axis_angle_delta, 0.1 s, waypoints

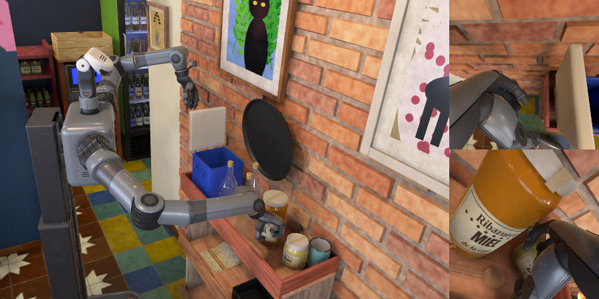R 676 -380 82, 6 -15 -99, 100 4 6, 28, tips 17 16 108, 27 76 109, 6 44 75, -13 41 66. L 468 257 382, -14 -56 -82, -61 -60 52, 45, tips 17 -16 123, 26 -77 124, 6 -78 124, -15 -78 121. Camera 191 -1409 990, 24 86 -44, 97 -24 6

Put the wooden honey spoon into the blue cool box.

right position: 0.0 0.1 0.0; rotation: 0.02 -0.18 -0.98 0.2; gripper: 2.7; thumb: 0.1 0.0 0.1; index: 0.0 0.0 0.0; middle: 0.0 0.0 0.0; ring: 0.0 0.0 0.0
left position: -0.1 0.0 0.0; rotation: 0.09 0.00 1.00 0.2; gripper: 4.5; thumb: 0.0 0.0 0.0; index: 0.0 0.0 0.0; middle: 0.0 0.0 0.1; ring: 0.0 0.0 0.0
